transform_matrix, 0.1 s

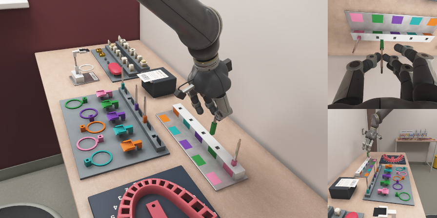R 811 143 1029, 27 26 -93, -56 83 7, 0, tips 0 -14 177, 30 39 179, 0 9 177, -30 25 178. Base. Camera 722 -516 1463, -8 83 -56, 99 12 4
matrix: -0.784 -0.560 0.268 0.811 -0.503 0.826 0.255 0.143 -0.365 0.066 -0.929 1.029; gripper: 0.000; thumb: 0.000 -0.014 0.177; index: 0.030 0.039 0.179; middle: 0.000 0.009 0.177; ring: -0.030 0.025 0.178
base: 0.000 0.000 0.000

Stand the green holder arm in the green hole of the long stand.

matrix: -0.781 -0.558 0.279 0.830 -0.500 0.828 0.256 0.141 -0.374 0.060 -0.926 1.005; thumb: 0.000 -0.001 0.171; index: 0.030 0.039 0.178; middle: 0.000 -0.012 0.166
